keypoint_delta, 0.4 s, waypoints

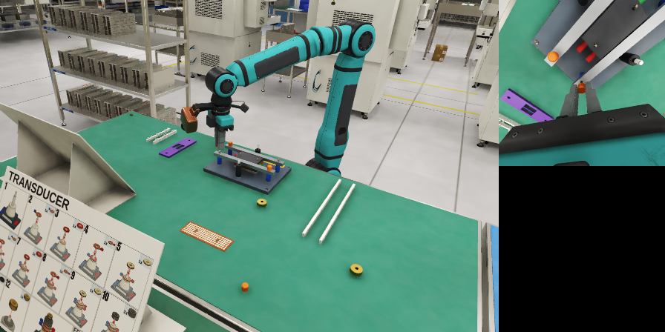R -72 568 1113, 0 100 0, 50 0 -86, 15. Camera 1460, 3 50 86, 100 -6 0

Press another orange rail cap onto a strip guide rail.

R499506499507500488492500513
